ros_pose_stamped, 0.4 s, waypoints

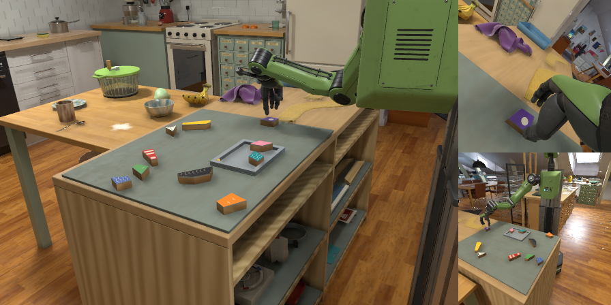R 446 -521 75, -3 -3 -100, -14 -99 3, 52, tips 15 13 125, 23 80 125, 6 81 126, -10 40 66. Base. Camera 103 839 516, 32 -86 -40, -94 -34 -3
pose: {position: {x: 0.4461, y: -0.5211, z: 0.0751}, orientation: {x: 0.997, y: -0.068, z: -0.016, w: 0.014}}
gripper: {position: 0.0524}
thumb: {thumb_x: 0.0145, thumb_y: 0.0133, thumb_z: 0.1247}
index: {index_x: 0.0234, index_y: 0.0803, index_z: 0.1255}
middle: {middle_x: 0.0060, middle_y: 0.0811, middle_z: 0.1258}
ring: {ring_x: -0.0102, ring_y: 0.0399, ring_z: 0.0660}
base: {forward: 0.0000, left: 0.0000, turn_left: 0.000}

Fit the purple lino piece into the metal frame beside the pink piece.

pose: {position: {x: 0.4460, y: -0.5225, z: 0.0584}, orientation: {x: 0.997, y: -0.070, z: -0.011, w: 0.013}}
gripper: {position: 0.0525}
thumb: {thumb_x: 0.0147, thumb_y: 0.0134, thumb_z: 0.1247}
index: {index_x: 0.0232, index_y: 0.0801, index_z: 0.1254}
middle: {middle_x: 0.0061, middle_y: 0.0809, middle_z: 0.1257}
ring: {ring_x: -0.0102, ring_y: 0.0398, ring_z: 0.0655}
